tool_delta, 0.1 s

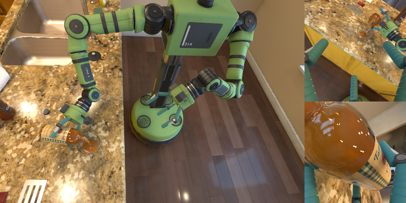R -288 678 197, -41 10 -91, -3 -100 -9, 90. L 83 542 265, -77 48 -43, -64 -62 46, 102. Camera 1704, 11 85 51, 99 -13 0

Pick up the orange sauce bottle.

R500503500500500499490 L500500499500500500500
